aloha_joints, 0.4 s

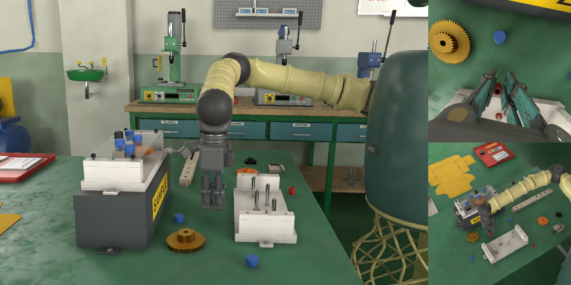R joints 102 12 80 95 101 82 -84, 685 173 905, 0 0 -100, -26 -97 0, 17. Torso joints 553. Base. Camera 761 1029 1271, -9 -97 -25, -100 8 2
[1.772, 0.204, 1.402, 1.653, 1.758, 1.430, -1.464, 0.15, 0.553, 0.000, 0.000, 0.000]

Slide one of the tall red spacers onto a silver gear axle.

[1.832, 0.264, 1.452, 1.808, 1.808, 1.468, -1.366, 0.08, 0.551, 0.000, 0.000, 0.000]
